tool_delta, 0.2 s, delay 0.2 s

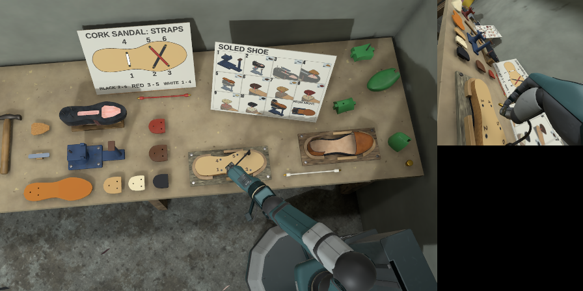R 51 1379 314, -19 85 50, -69 -47 55, 1, tips 17 35 124, 16 57 126, 6 46 62. Base. Camera 1482, 0 96 28, 100 0 0

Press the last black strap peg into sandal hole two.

R503486511505483471499t502515495i502484494m500500500 B500500500
